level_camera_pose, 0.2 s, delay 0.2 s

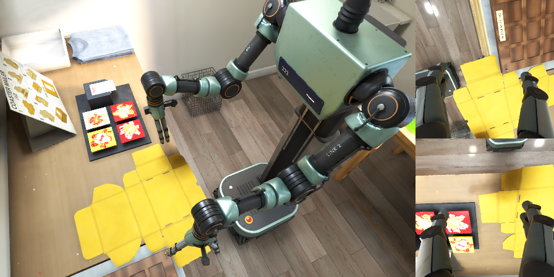R -141 866 662, 0 100 0, 43 0 -90, 126, tips 0 -75 146, 12 74 147, -12 74 147. L 23 887 185, -11 98 -14, -98 -13 -14, 126, tips 0 75 146, 12 -74 147, -12 -74 147. Base. Camera 1028, 6 82 58, 100 -7 0
R465716415500600500543500410126t500500500i500500500m500500500 L506722296489598486402487486126t500500500i500500500m500500500 B500500500

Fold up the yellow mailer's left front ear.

R465726415 L506731296489598486402487486126
